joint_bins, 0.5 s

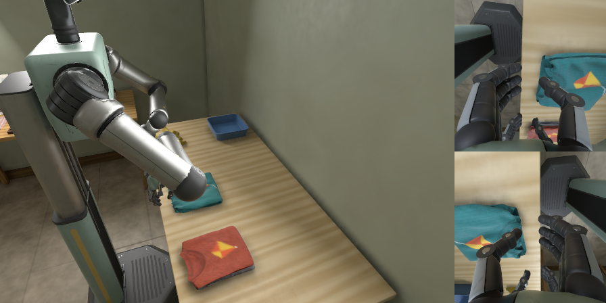R joints 46 29 -97 124 -84 -51 3, 235 -77 98, 4 7 -100, -100 0 -4, 28, tips 0 -23 145, 23 22 147, 0 23 147, -23 22 147. L joints 48 26 -100 124 -83 -51 7, 231 68 98, 5 -7 -100, 100 1 5, 29, tips 0 24 145, 23 -23 146, 0 -22 147, -23 -22 147. Torso joints 919. Base. Camera 211 -926 897, 28 77 -57, 94 -34 0

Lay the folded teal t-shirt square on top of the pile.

170 129 104 141 143 145 140 80 128 123 128 128 132 128 128 133 128 128 133 128 170 128 106 140 142 145 140 84 128 132 128 128 124 128 128 123 128 128 124 128 128 128 128 128
